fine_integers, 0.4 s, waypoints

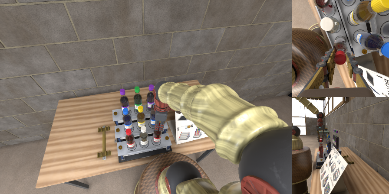R 299 -79 1059, 0 0 -100, 81 -59 0, 27. Base. Camera 39 153 1716, 55 -32 -77, -50 -87 0
29926,-7880,105928,-27968,-14303,56,2679,0,0,0

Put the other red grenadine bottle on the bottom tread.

29984,-8043,104916,-27852,-14546,66,1590,-2,-25,-1
